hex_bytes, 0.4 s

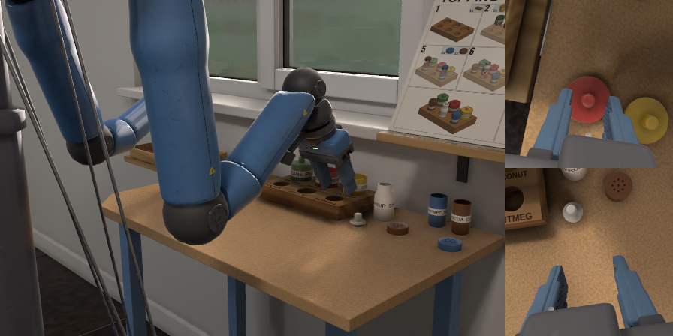R 164 327 1137, 33 88 33, 70 0 -71, 48. L -137 392 1607, 34 88 33, 69 0 -72, 34. Base. Camera 447, 0 25 97, 100 1 0

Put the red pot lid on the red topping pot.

8008008008008008007C97F6803948800800800A2E800800800
